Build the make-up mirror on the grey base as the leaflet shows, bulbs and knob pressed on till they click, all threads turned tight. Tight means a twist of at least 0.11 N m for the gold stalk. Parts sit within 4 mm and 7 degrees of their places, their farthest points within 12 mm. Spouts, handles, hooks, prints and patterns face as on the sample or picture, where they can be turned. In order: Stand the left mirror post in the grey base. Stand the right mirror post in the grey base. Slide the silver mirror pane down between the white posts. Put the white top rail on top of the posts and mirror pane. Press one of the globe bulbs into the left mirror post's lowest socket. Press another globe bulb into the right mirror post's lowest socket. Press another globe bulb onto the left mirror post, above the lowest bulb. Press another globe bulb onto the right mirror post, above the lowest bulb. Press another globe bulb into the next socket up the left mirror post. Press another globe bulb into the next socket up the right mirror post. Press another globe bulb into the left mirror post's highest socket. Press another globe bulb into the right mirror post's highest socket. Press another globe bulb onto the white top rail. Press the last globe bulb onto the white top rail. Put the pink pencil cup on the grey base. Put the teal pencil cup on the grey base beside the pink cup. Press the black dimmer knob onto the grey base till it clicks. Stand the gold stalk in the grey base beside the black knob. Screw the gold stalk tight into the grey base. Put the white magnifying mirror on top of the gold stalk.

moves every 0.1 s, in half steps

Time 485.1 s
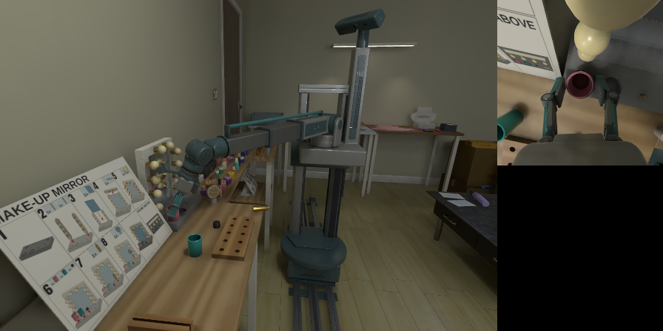C517 R435606461457590495489500599050e476555482

R543446493
R566456480
R585472463
R595490438
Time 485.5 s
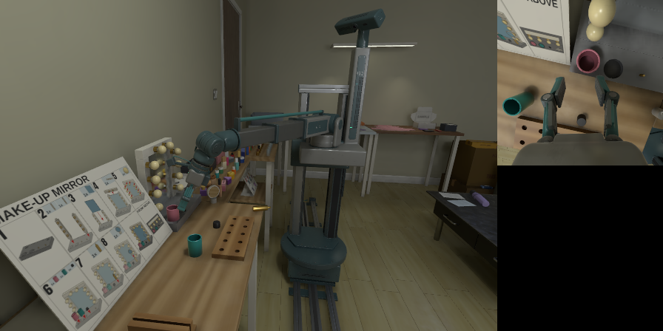C517 R447599457457590495489500599050e485549480

R594504414501500499503
R581512387
R567516368
R548514366
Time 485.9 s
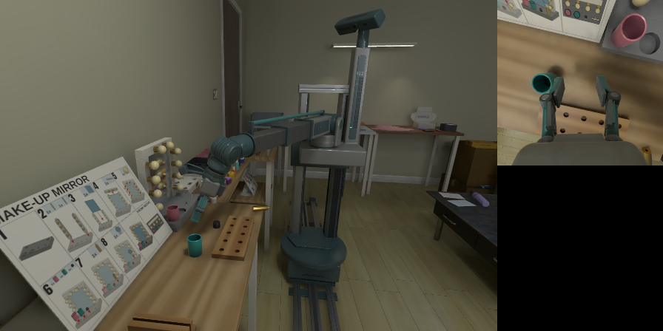C517 R460601438457590496489500599053e498550464

R535512378
R522510409
R514506438500500500500
R506504468
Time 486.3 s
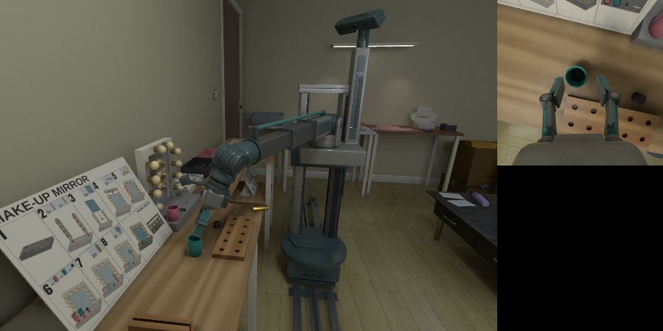C517 R464602423457590496489499599053e501551447

R503500486
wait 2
R500500500
hold
R497506500
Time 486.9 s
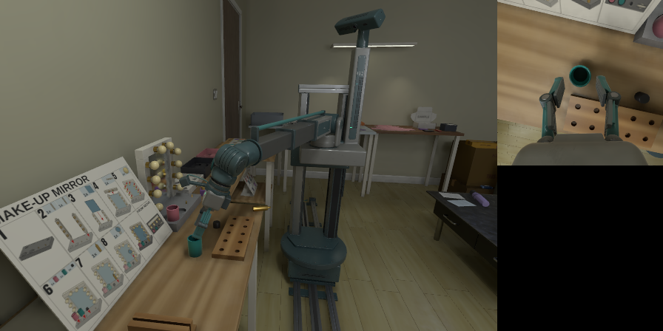C517 R465603422457590496489500599053e501551446

R494516500
R490530498501500501500
R487546498
R485552498
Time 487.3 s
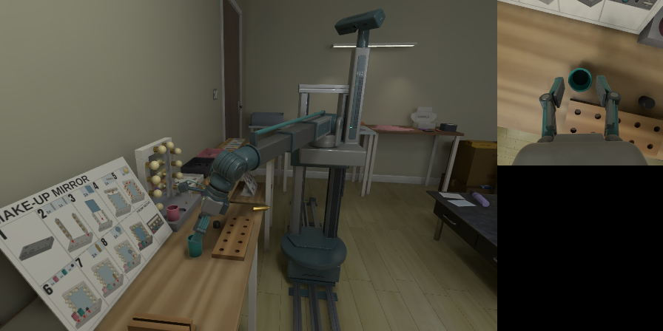C517 R463608422457590496489499599053e500555445

R486548499
R492532500
hold
R500506500501500499483
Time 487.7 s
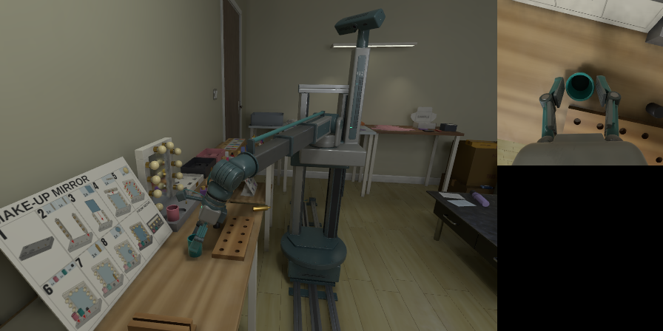C517 R461613421457590496489499599053e499561445

hold
hold
hold
hold
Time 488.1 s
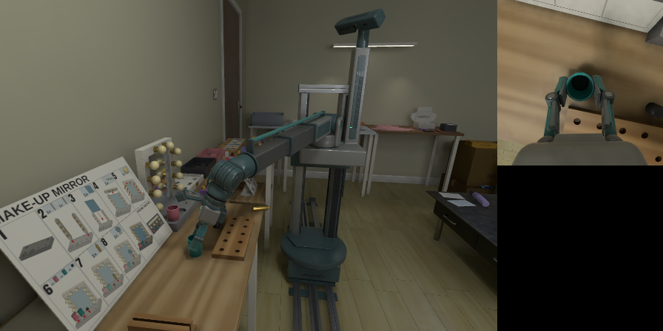C517 R461613421457590497489498599040e499561445

hold
R500492500
R500480500
R498464507
R496456522500504500500
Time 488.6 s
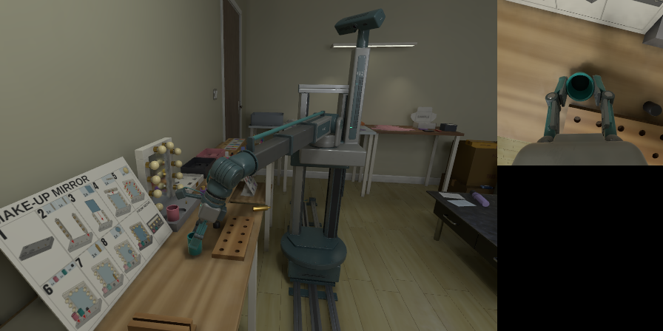C517 R461611422457590497489498599040e499559445

R493456552499510499500
R489464589499516499500
R485472622499520499500
R481478645500524500500
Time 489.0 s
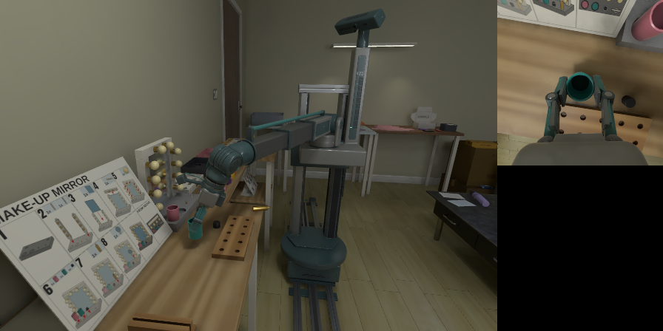C517 R460604434458591499497499600040e497553456

R471478654500526500500
R456478657500524500500
R437480644500520500500
R417484625500514500500
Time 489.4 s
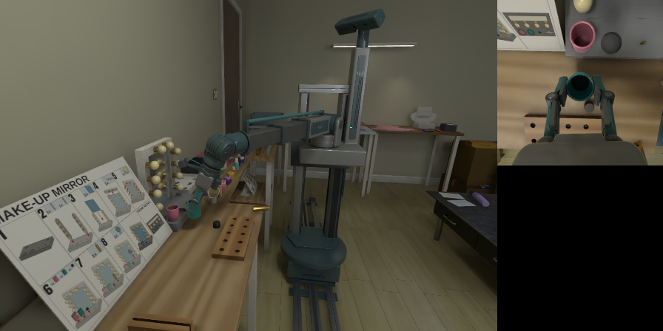C517 R453600460458591505511500599040e492549477

R409490599
R415498573500504500500
R437510547
R462522524501502501500
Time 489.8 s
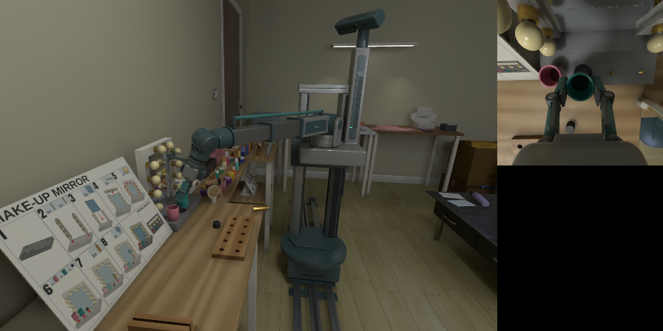C517 R439600475459591506514500599040e479549489

R483526511
R494518503
hold
hold
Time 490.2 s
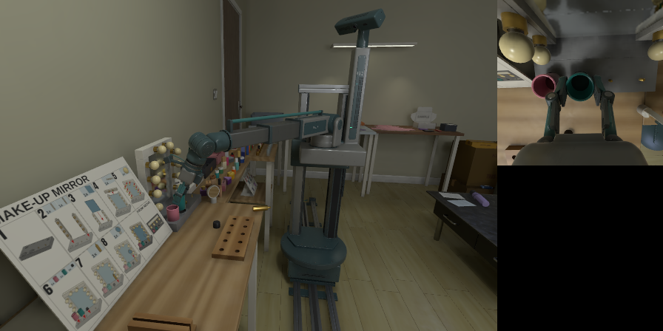C517 R437603476458591507515499599040e478552490

hold
R501504499
R501506499499500501500
R501510499
R501512501
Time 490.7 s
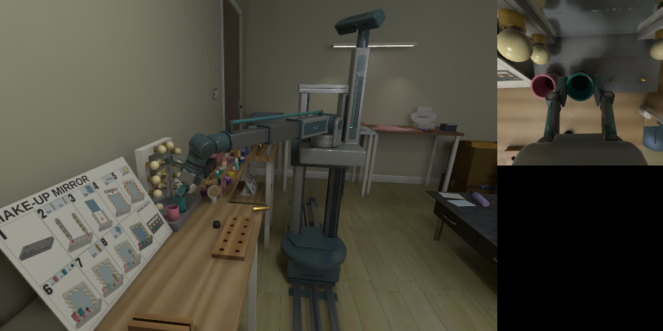C517 R437604476458590507515500599040e478553490

R500514500
R500514500
R500510500
hold
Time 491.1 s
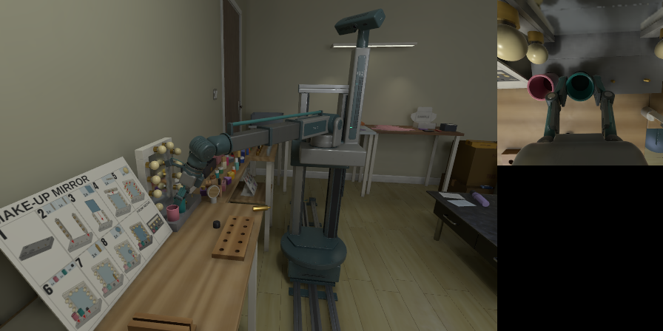C517 R437606476458590506515500599040e478555490

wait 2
R500504500
R500508500
R500512500
R500512500
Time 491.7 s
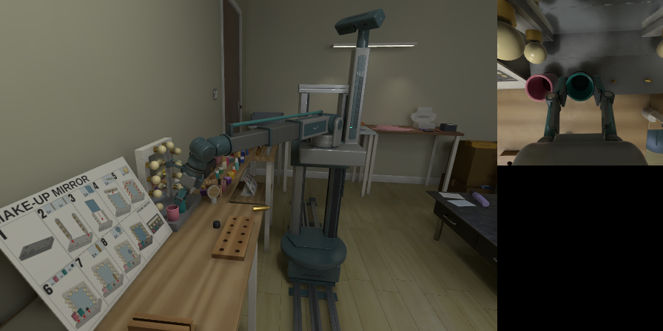C517 R437607476458590506515500599040e478556490

R500508500
R500504500500500500510
hold
hold
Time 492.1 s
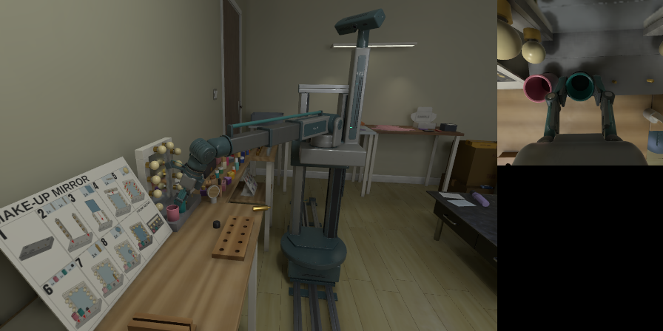C517 R437608476458590507515500599043e478557490

hold
R501498499
R506488497
R513476496
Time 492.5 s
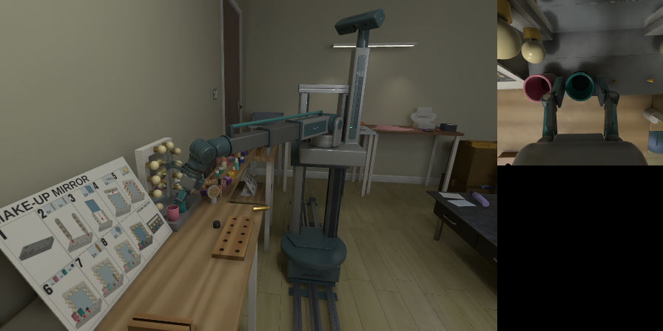C517 R437608476458590506515500599050e478556490

R527458494
R544450489501500499500
R566464477500500494500
R586488467499500493500
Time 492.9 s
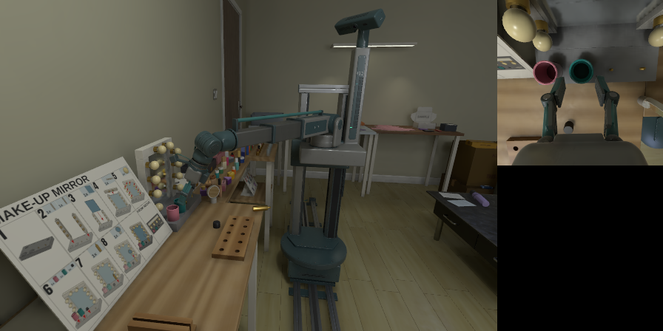C517 R444601474458591507515500599050e484550489

R610514454498500489500
R626530445499500487486
R626534445499500487500
R614530450499502487500
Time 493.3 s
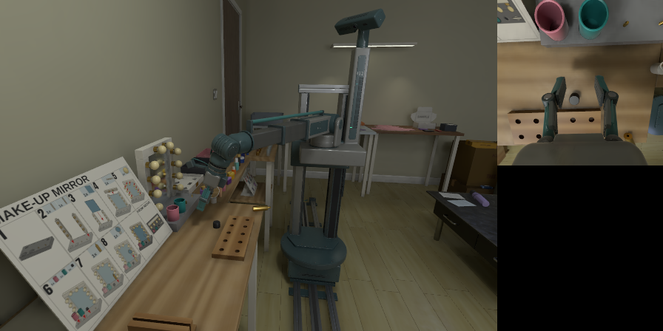C517 R463604466465593506515499599044e499552482

R585522463499502490500
R558516474499500493500
R530510486
hold
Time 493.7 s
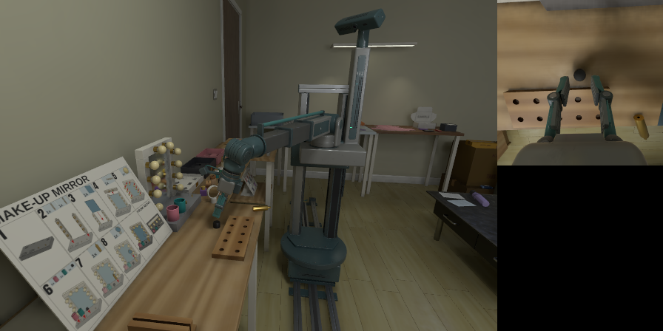C517 R475608460469595506515499599036e507554478

hold
hold
hold
hold
R499510501
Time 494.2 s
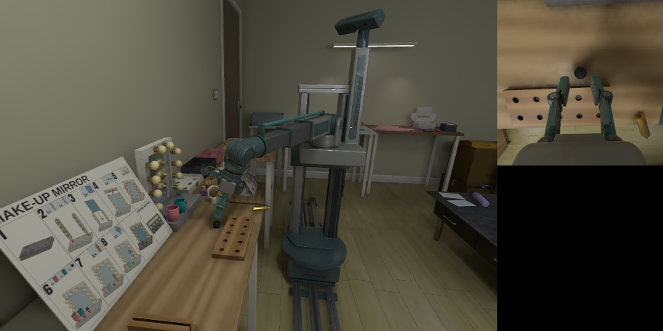C517 R476608460469595505515499599036e507554478

R497522503
R493540504
R490552504
R489550502
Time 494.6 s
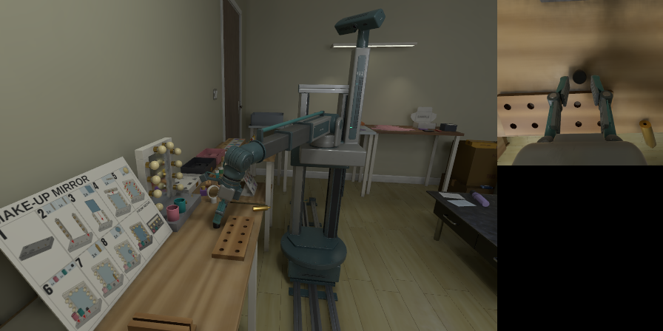C517 R475615461469595506515499599036e507559478

R492542500
R494524500
R497510500499502499464
hold
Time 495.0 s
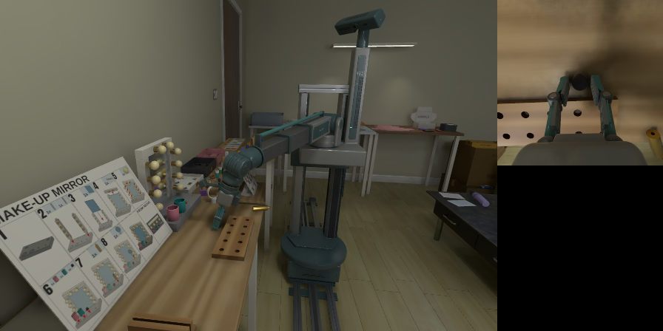C517 R474619461469595505516499599035e505563478

R500500500500500500500
hold
hold
hold
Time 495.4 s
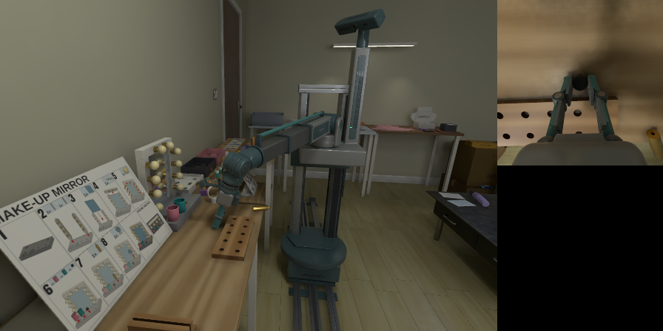C517 R474619461469595506516499599025e505563478

R500498500
R500486500
R500472503
R492450515
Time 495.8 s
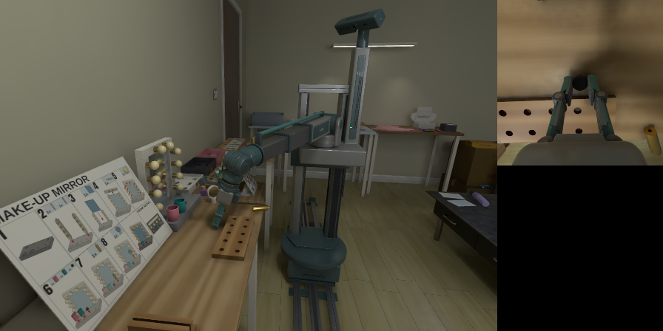C517 R474616461469595505515499599024e505562478

R483434532
R466420561
R449416587
R430424605499500499500
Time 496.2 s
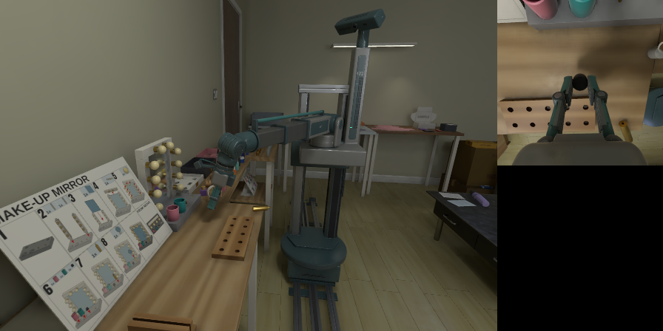C517 R467603471469595505515500599024e501551486

R415438608
R395470596
R385500578
R390526557
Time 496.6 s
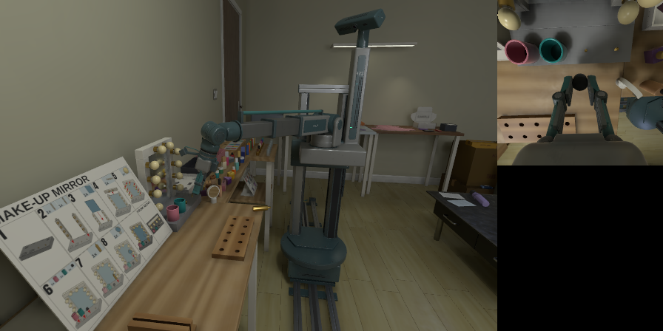C517 R450598487470595505515500599024e487545501

R409538540
R441540524
R468538513
R490528504
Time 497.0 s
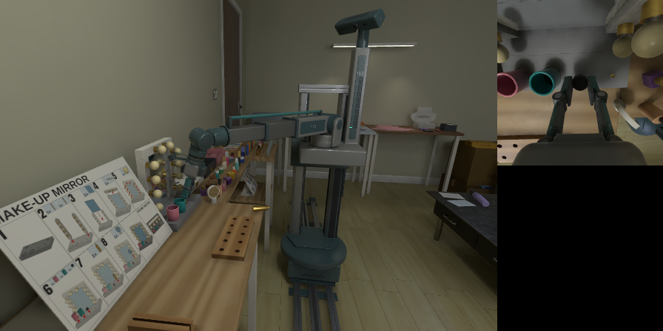C517 R440605491470595505515500599024e476550505

hold
R500504500
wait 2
R500502500
R500506500499500499500
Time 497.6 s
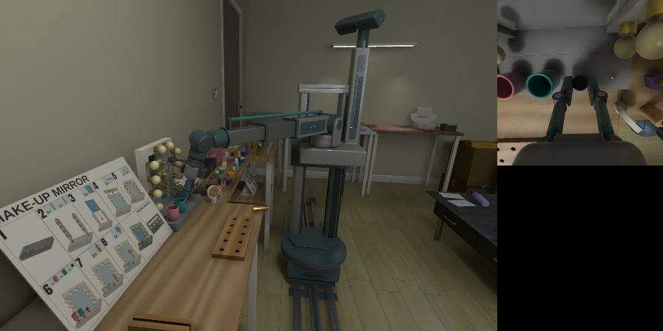C517 R440606492470595505515500599024e475552506

R500510500
R500512500
R500512500
R500512500
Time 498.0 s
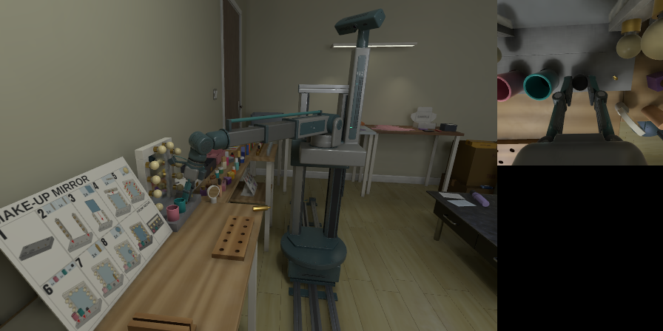C517 R440608491470595504515500599024e475553506

hold
hold
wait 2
R500504500
R500508500
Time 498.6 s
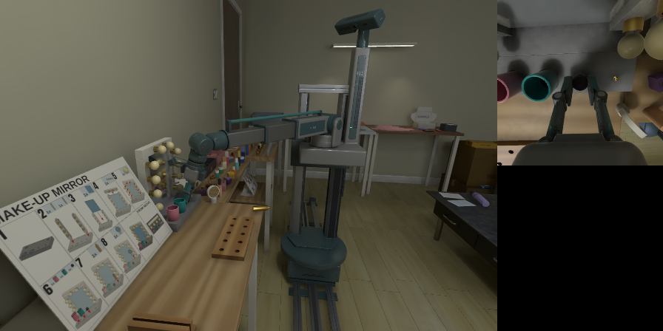C517 R440609491470595504515500599024e475554506

R500510500
R500510500
hold
R500504500500500500510
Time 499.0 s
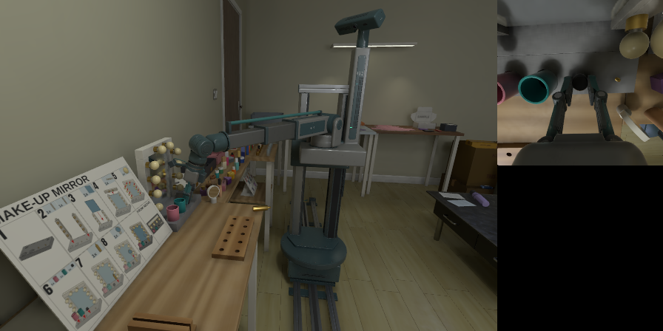C517 R440610491470595504515500599024e475556506

hold
R500500500
hold
hold
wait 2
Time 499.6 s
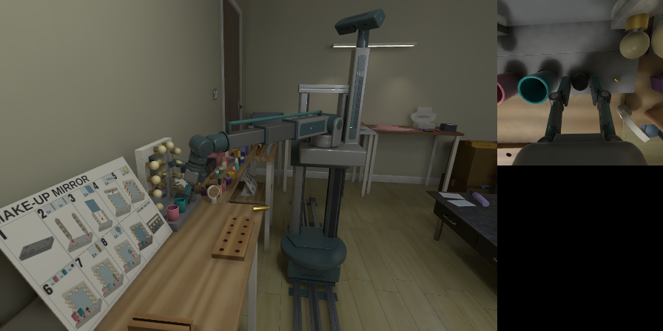C517 R440610491470595504515500599035e475556506

hold
R500498500
R503492500
R504482499500500497500
R501470499500500494500
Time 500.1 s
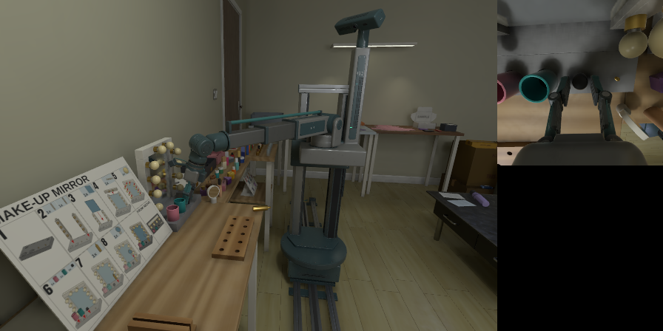C517 R440609491471595504515500599035e475555506

R494462500499500490500
R484466504496500484500
R477474505497500481465
R479488503496498484500
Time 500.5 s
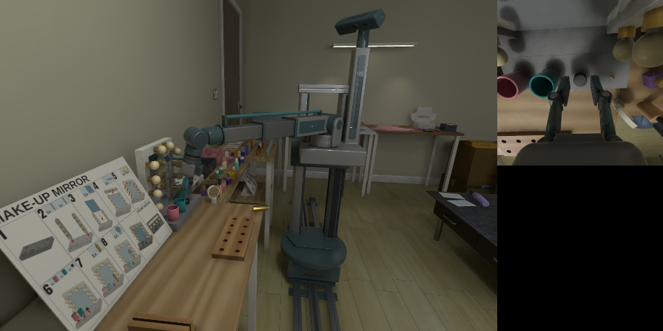C517 R438603492478598503515500599035e470549506

R487504501499498490500
R496514501
R499518501
R500520500
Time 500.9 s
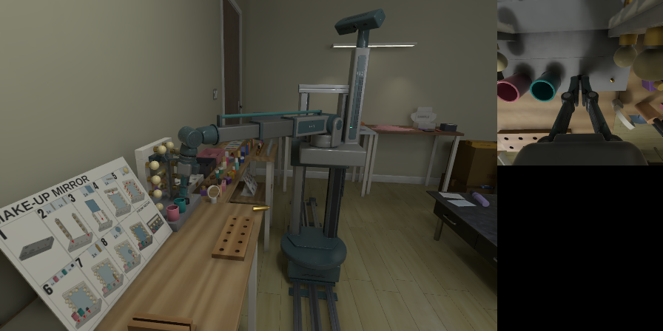C517 R437605492482598503515500599000e466549507

R500522500
R500524500
R500524500
R500526500
